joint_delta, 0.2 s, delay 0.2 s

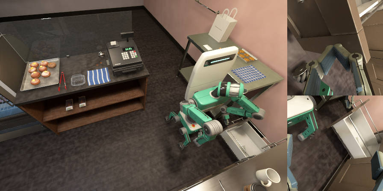R joints 127 5 2 131 76 -53 -40, 295 -111 607, -20 84 -51, 71 48 51, 116. L joints 77 31 0 136 -26 103 -123, 237 372 412, 74 3 -67, 66 -19 72, 0. Torso joints 12. Base. Camera 492 -960 1921, -55 25 -80, 35 93 4

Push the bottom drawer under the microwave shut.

R499500500499500500500500 L569491515477547416509500 B500500500
